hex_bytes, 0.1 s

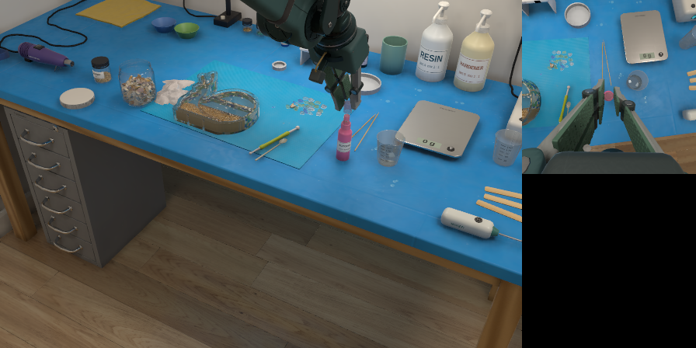R 199 683 1145, 26 90 34, 80 0 -61, 19. Camera 854, 0 62 78, 100 0 0

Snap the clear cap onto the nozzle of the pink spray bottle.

7F77F6818800800800FFC
